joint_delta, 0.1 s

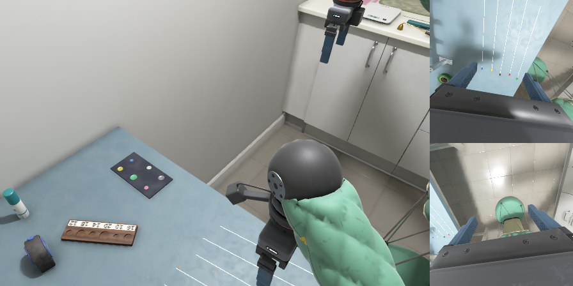R joints 116 28 -83 116 119 -96 91, 541 36 1154, 0 0 -100, 0 -100 0, 110. L joints -64 77 93 129 105 -115 30, 408 592 1052, 0 0 -100, 0 -100 0, 100. Torso joints 524. Camera 352 871 1560, 41 -60 -69, -82 -57 1

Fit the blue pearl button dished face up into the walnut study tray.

R501500501498501499499500 L549537435478489511515491 T498
